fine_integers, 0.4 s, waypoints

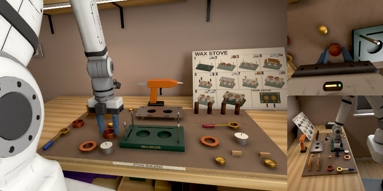R 459 107 35, 0 0 -100, 6 -100 0, 45. Base. Camera -13 -204 329, 90 33 -30, 32 -94 -6
45899,10716,3501,31401,953,44,4483,0,0,0

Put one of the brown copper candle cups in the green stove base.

45857,10502,4475,31393,952,39,3481,24,0,-1
